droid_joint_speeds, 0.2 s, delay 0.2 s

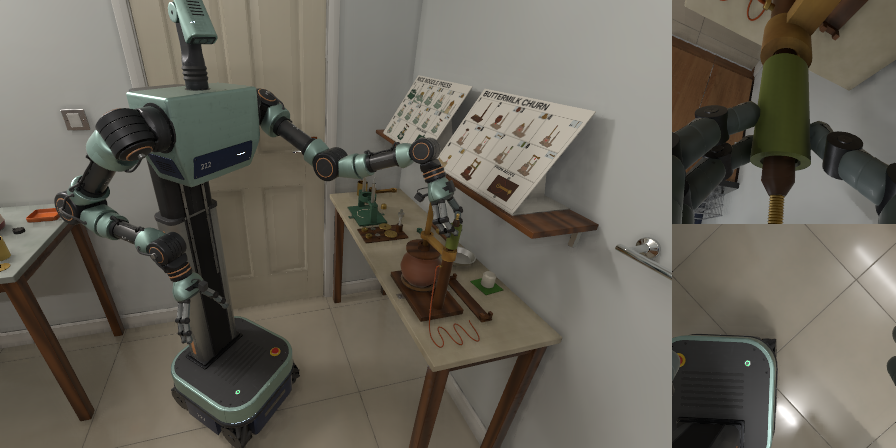R joints -51 10 136 6 -63 93, 241 -250 50, 37 4 -93, 9 -100 0, 126, tips 0 -75 146, 12 74 147, -12 74 147. L joints 57 0 56 10 -80 -104, 786 198 303, 54 -17 -83, 26 96 -2, 25, tips 0 21 144, 12 -22 146, -12 -20 146. Torso joints 759. Base. Camera 901 -681 758, -43 76 -48, 86 50 3

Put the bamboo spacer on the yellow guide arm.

[0.00, 0.00, 0.00, 0.00, 0.00, 0.00, 0.00, 0.000, 0.000, 0.000, 0.000, 0.000, 0.000, 0.000, 0.000, 0.000, 0.00, 0.01, -0.04, 0.01, 0.05, -0.01, 0.91, 0.000, 0.000, 0.000, 0.000, 0.000, 0.000, 0.000, 0.000, 0.000, 0.000, 0.000, 0.000, 0.00]
